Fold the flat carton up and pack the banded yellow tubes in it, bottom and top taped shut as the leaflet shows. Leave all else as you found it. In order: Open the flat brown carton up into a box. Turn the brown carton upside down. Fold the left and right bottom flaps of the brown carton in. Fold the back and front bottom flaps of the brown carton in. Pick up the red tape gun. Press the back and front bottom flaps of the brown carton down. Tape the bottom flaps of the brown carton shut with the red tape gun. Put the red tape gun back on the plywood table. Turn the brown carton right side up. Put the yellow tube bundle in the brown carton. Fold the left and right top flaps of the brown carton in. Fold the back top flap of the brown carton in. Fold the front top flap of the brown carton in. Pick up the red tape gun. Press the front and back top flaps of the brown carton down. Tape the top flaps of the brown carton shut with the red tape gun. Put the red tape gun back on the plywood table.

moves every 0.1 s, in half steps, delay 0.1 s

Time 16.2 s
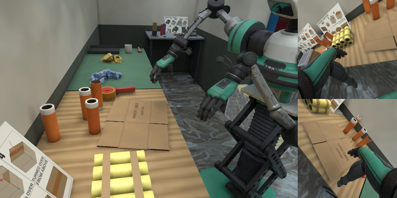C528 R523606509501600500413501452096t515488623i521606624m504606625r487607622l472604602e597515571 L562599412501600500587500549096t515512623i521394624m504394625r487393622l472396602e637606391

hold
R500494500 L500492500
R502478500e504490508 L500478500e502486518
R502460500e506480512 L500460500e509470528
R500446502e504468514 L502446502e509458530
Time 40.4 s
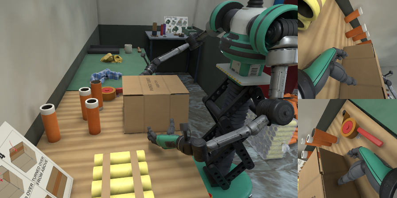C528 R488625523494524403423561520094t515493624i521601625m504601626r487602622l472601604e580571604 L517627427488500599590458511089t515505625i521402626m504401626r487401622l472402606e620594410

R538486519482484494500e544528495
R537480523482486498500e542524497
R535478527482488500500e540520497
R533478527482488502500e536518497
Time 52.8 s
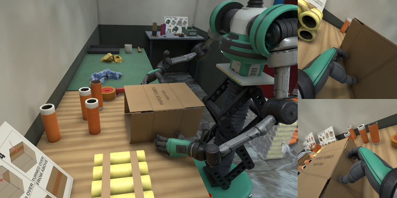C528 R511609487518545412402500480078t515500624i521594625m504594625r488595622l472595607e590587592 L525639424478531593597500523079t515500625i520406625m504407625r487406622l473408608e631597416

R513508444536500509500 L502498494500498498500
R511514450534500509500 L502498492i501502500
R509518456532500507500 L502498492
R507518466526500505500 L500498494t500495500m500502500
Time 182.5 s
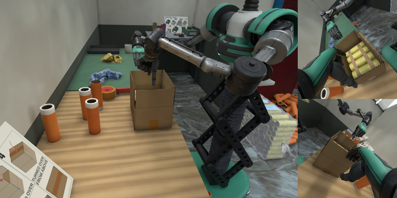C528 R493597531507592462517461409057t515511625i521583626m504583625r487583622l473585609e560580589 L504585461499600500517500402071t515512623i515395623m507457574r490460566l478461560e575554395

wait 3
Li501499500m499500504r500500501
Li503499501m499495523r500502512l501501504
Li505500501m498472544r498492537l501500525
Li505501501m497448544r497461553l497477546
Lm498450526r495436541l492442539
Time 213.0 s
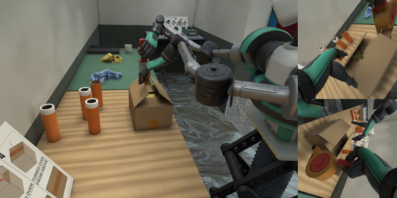C528 R494580529439579496519509402016t514532624i523562625m504564625r488555619l472560609e579568514 L507593467500600500596500471096t515512623i521399626m504394626r487394622l472396603e545554376

L498528500500502500500t500497501i500498500m500502500r500502500l500501501e498490496
Rt500539480i497480492 L498544500500504500500t500495502i500499500m500501500e498492494
L500552500500508500500t500487503i500504501m500502500r500506500l500504502e498502492
R502498498 L500556498500512500500t500496500i500503500m500503499r500503500l500502501e496514488
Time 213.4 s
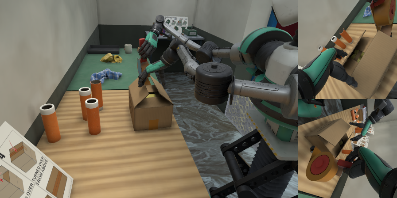C528 R494580529439579496519509402016t512532624i520562625m504564625r488555619l472560609e579567514 L507599468500600500595500470096t515510624i521397625m504396626r487396622l472397603e544553375

L500554498502514500500t500497500i499500500m500507500r500504500l500503502e496524488
Rt502539480i499479491 L500550498500510498500t500505499i500498500m500504500r500504500l500504502e500526492
L500544498500506498500m500505500l500505503e500518496
L502538500i501500500m500505500r500504500e502516500
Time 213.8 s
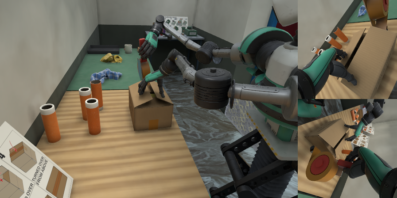C528 R494580529439579496519509402016t512532624i521562625m504564625r488555619l472560609e579567514 L507609468500600500593500462092t516506624i521397625m504401625r487401622l472401605e544556374

L500530498t500499500m500501500r500502500l500499500
L502520498500500500500t500481503i500507502m500505501l500499500
Lt502461502i499517503m500510501r500501500
Lt503449498i499524503m500514500l500501500
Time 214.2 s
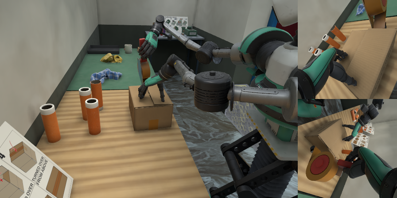C528 R494580529439579496519509402016t513532624i520562625m504564625r488555619l472560609e579568514 L507614468500600500592500461089t514506625i521400626m505403625r487404622l472404607e544558373

Rt503539480 Lt503456495
Lt503466492i500512499m500507499r500501500
Lt502486492i500509495
Lt500507499i500502496m499500500
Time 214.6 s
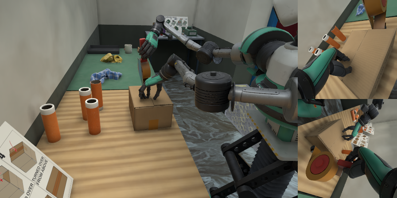C528 R494580529439579496519509402016t513532624i520562625m504564625r488555619l472560609e579568514 L507613468500600501592500461022t517458622i520425629m505417625r487405622l472405607e544558373

Lt499520504i500496496m499496500
Lt498525506i500492499m500494501l501502501
R500502496502498502500t504539480 L502508498t498524505i500490501m500494501
R500510494500496504500 L502506498t498515502i501497500m500504500r500511500l500510503
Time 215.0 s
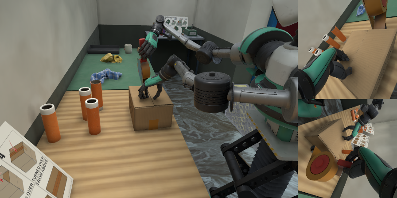C528 R494580529440580496519509402016t513532624i520562625m504564625r488555619l472560609e579568514 L507614468499600501592501461034t517468623i520424625m504414625r487405622l472405607e544558373

R498520492500496504500 L500504498t499516501i501494500m500503500r500510500l499506502
R496522490498496506500 L502502500t499521500i501490499m500498500r500502500l499500500
R498520490498496508500 L502502500t499529499i500481499m500489500r500491500l500491497
R500514492500498508500 Lt499532497i500477498m500483500r500486500l500488496
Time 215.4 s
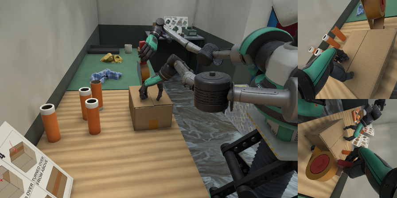C528 R493584527437577494521509403016t514532624i520562625m504564625r488555619l472560609e581571513 L507613468500600501592500461053t516485624i521418625m504416625r487414622l472412609e544558373

R502510494500500506500 Lt499526496i500485499m500482500
R500510496500500506500 Lt500516495i500497500m500485499
R500510494498500504500 Lt500506497i500503501m500490499
R500512492498500504500 L500506498t500501500m500494500
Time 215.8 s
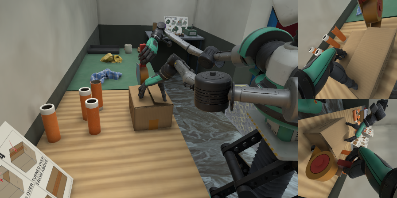C528 R493587526433574493521510403016t514532624i520563625m504564625r488555619l472560609e583574513 L507613468500600500592500461096t515518621i521396624m504398625r487400622l472401605e544558373

R500512490496500502500 L500508498t500497502i500502501m500498501
R502510488494500500500 L502512498t499493503m500500501
R502508488 L502514498t499489504i500503501m500500501
R502506490496500500500t504539480 L500514498t500474506i500509502m500506501
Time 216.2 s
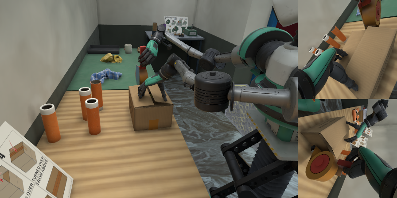C528 R493589524432573490521507402016t514532624i520562625m504564625r488555619l472560609e584577513 L507613468500600500592500461096t515518621i521399625m504393625r487400622l472402605e544558373

L500512498t501458505i499518502m500512501
Lt502443500i499525501m500517501
Lt502456497i499520501m500513501
Lt502475497i500508500
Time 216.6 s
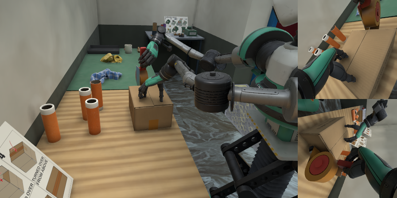C528 R494590523432573490521506402016t514532624i520562625m504564625r488556620l472560609e585578513 L507613468500600501592500461067t514491627i520413627m504404625r487400622l472401605e544558373

Rt506540479i500480492 Lt501502500i500495500m500501500
R500500500494502498500 Lt499522503i501489500m500497500
R500500498488504498500 L500514498t499529503i501484500m500494500
R500502498482506498500 Lt499527501i501484499
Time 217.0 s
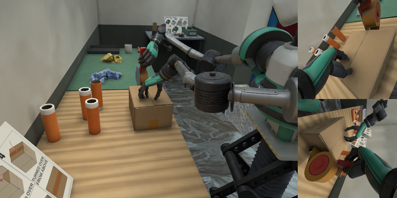C528 R494590523432573489521505402016t514532624i523562625m505564625r488556620l472560609e585578513 L507613468499600501592501461040t516470625i520421627m504408626r487400622l472401605e544558373

R500502498476508497500 L504516498t498527500i500491499m500496500
R502502500474510495500 L506518496t499524499i500494499
R500498498474510495500t509541479i497483493r501493497 Lt499519499m500497500
R500498498478508496500 Lt499515498i500498499
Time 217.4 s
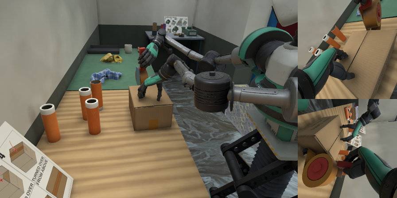C528 R493591523432572484515492401016t511530624i523559624m505564625r488558621l472561609e585580512 L507613468500600501592500461069t516488627i521404627m504404626r487400622l472401605e544558373

R500496496480504496500t512542479i498486494m499491496l501497499 Lt499512498
R500492496i499488495m499492497 Li500498499
R500484494492500498500 Lt500507499
R500474492t515544478m500493497l500497500 Lm501497500
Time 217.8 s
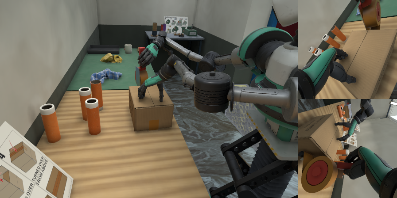C528 R493591523432571479511482402017t509528624i521557624m504563625r488558621l473563609e584580511 L507614468500600500592500461082t515500625i521402626m503403625r487400622l472401605e544558373

R500466490496500498500 Lt500505499
R500462490496500498500
R502462488496500498500t516544478i499489496l499496499
R502462488496500500500
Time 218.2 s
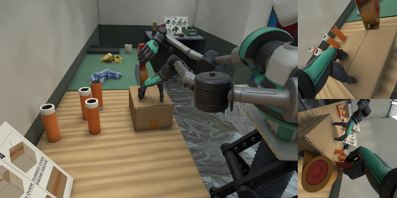C528 R493585522432571481511484402017t510528624i521557624m504563625r488558621l472563609e584578512 L507614468500600500592500461084t515501625i521401625m504403624r487400622l472401605e544558373

R500462490
R500462490494500498500t516544477
R500462490496500498500t517544477l498497500
R500462488496500498500r501492496
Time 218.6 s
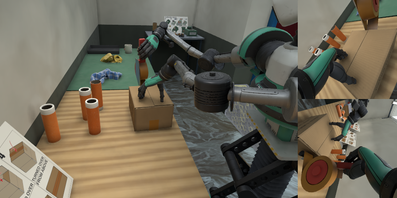C528 R493578521432571483511487401017t510528624i521557624m504563625r488558621l472562609e583576512 L507614468500600500592500461085t515503625i521401625m504403624r487400622l472401605e544558373

R502466486496500498500
R503474476502500498500t517544477i499489495l499498500
R505482468506498500500t517545477
R505486462508498500500e510508504
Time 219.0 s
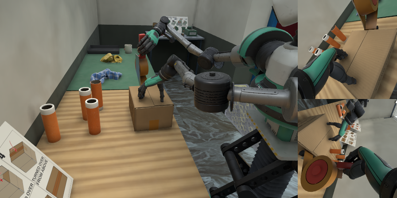C528 R493572519431571487511492401017t511528624i521558624m504563625r488558620l472562609e583575513 L507614468500600500592500461086t515503625i521401625m504403624r487400622l472401605e544558373

R505488462508498500500t517545477e510506504
R505490460510498500500
R505488460510498500500
R507492456512498500500t518545477i499489496
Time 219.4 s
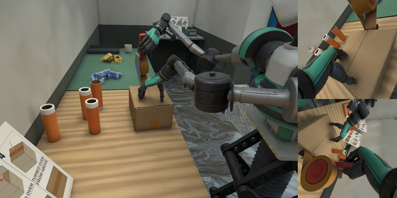C528 R493570513430571495512505401017t512528624i521558624m504563625r488557620l472563609e585576514 L507614468500600500592500461086t515503625i521401625m504403624r487400622l472401605e544559373

R509494452516498502500
R511496448520496502500
R513496446522496502500
R513498444522496502500
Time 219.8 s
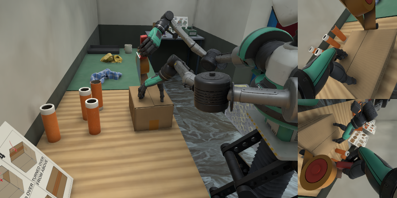C528 R495569505429570506513522403017t514529624i521558624m504563625r488557620l472562609e587578514 L507614468500600500592500461086t515503625i521401625m504403624r487400622l472401605e544559373

R513502444524496501500
R515508444524494503500
R517512446524494503500t515544476i499486494
R517512448522494504500
